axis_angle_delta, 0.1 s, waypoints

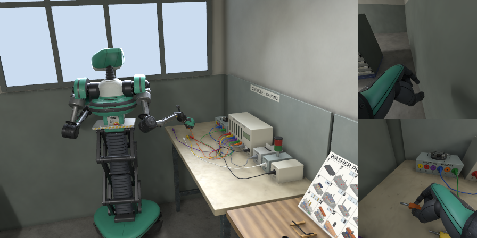R 196 -549 57, 57 8 -81, 14 -99 0, 1, tips 15 35 124, 16 58 125, 7 44 64, -10 41 57, -22 41 52. L 281 364 100, 57 15 -81, 27 -96 2, 13, tips 15 -27 125, 15 -66 125, 6 -43 74, -10 -40 66, -22 -39 60. Base. Camera -2094 -369 850, 95 -4 -30, -6 -100 -5

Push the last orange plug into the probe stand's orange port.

right position: -0.6 -1.2 1.8; rotation: 0.00 0.01 -1.00 8.8; gripper: 0.1; thumb: 0.3 2.4 -0.9; index: 0.5 -2.3 -1.0; middle: 0.0 0.0 0.0; ring: -0.1 0.0 0.0; little: 0.0 -0.1 0.1
left position: 0.0 0.1 0.0; rotation: -0.76 0.65 0.06 0.4; gripper: 1.4; thumb: 0.0 0.0 0.0; index: 0.0 0.0 0.0; middle: 0.0 0.0 0.0; ring: 0.0 0.0 0.0; little: 0.0 0.0 0.0
